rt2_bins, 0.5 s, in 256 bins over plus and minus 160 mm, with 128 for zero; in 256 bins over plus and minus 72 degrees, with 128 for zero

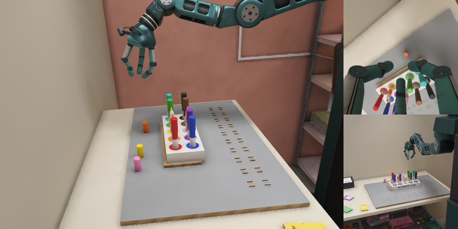R 721 -262 250, 19 -8 -98, -97 -14 -18, 32, tips 0 -24 152, 21 12 152, -21 12 153. Camera 947 638 498, -32 -85 -41, -93 38 -6

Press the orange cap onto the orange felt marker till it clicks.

0 128 128 118 128 128 128 200 128 128 128 128 128 128 128 128 128
